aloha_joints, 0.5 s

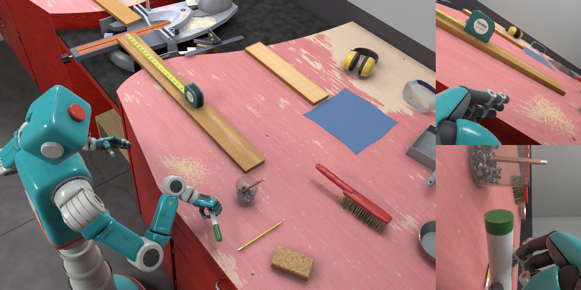R joints 26 31 -20 117 -19 -104 24, 362 -269 972, -1 -56 -83, 90 -37 24, 7, tips 11 17 72, 12 40 73, 4 29 42, -6 27 37, -14 26 34. L joints -34 30 10 137 80 -25 43, 261 115 978, 31 -94 -11, -94 -33 13, 63, tips 10 8 81, 14 -69 82, 3 -70 83, -8 -70 80, -19 -69 68. Torso joints 397. Camera -56 -766 2052, 42 50 -76, 80 -60 4
[-0.602, 0.531, 0.183, 2.388, 1.388, -0.441, 0.746, 1.00, 0.010, 0.008, 0.081, 0.014, -0.069, 0.082, 0.003, -0.070, 0.083, -0.008, -0.070, 0.080, -0.019, -0.069, 0.068, 0.453, 0.549, -0.344, 2.043, -0.324, -1.813, 0.423, 0.11, 0.011, 0.017, 0.072, 0.012, 0.040, 0.073, 0.004, 0.029, 0.042, -0.006, 0.027, 0.037, -0.014, 0.026, 0.034, 0.397]

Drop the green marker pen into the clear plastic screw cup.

[-0.601, 0.531, 0.183, 2.388, 1.387, -0.441, 0.746, 1.00, 0.010, 0.008, 0.081, 0.014, -0.069, 0.082, 0.003, -0.070, 0.083, -0.008, -0.070, 0.080, -0.019, -0.069, 0.068, 0.429, 0.515, -0.250, 2.079, -0.363, -1.587, 0.621, 0.00, 0.012, 0.025, 0.070, 0.013, 0.033, 0.071, 0.004, 0.029, 0.042, -0.007, 0.027, 0.037, -0.013, 0.026, 0.034, 0.397]
